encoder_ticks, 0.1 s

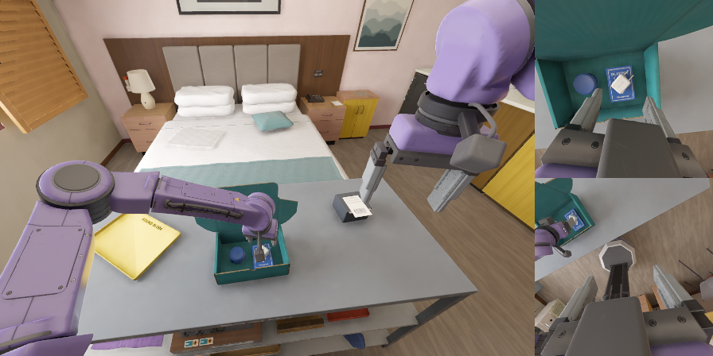R joints 154 38 63 100 96 124 -169, 397 -154 1323, 0 0 -100, 0 -100 0, 94. L joints 108 31 58 107 -77 -70 97, 513 98 965, 26 1 -97, 1 -100 0, 69. Torso joints 825. Base. Camera 135 11 1551, 76 14 -64, 18 -98 0
3801,2482,2765,3186,3144,3457,125,94,3281,2397,2702,3263,1167,1247,3156,69,825,0,0,2048

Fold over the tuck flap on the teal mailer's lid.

3800,2479,2766,3184,3145,3457,126,94,3283,2402,2701,3268,1164,1248,3157,69,825,-4,0,2105
